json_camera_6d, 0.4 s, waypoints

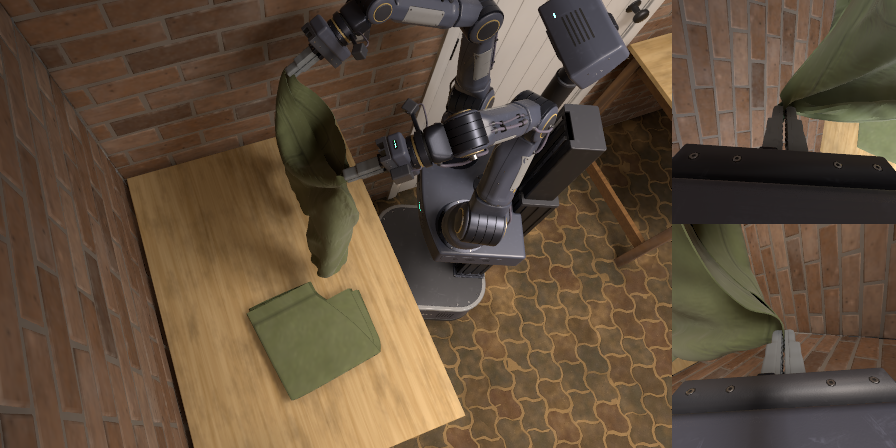R -94 -333 1111, -78 55 29, -48 -23 -84, 2. L 28 -94 973, -91 30 30, 38 23 90, 3. Base. Camera 1448, 6 -39 -92
{"right": {"position": [-0.094, -0.333, 1.111], "rotation": [0.399, 0.801, -0.447, -0.483, -0.231, -0.845], "gripper": 0.002}, "left": {"position": [0.028, -0.094, 0.973], "rotation": [-0.194, -0.926, 0.324, 0.377, 0.234, 0.896], "gripper": 0.003}, "base": [0.000, 0.000, 0.000]}

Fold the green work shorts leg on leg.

{"right": {"position": [-0.105, -0.354, 1.102], "rotation": [0.379, 0.848, -0.372, -0.414, -0.204, -0.887], "gripper": 0.000}, "left": {"position": [0.027, -0.095, 0.980], "rotation": [-0.310, -0.888, 0.339, 0.386, 0.208, 0.899], "gripper": 0.000}, "base": [0.000, 0.000, 0.000]}
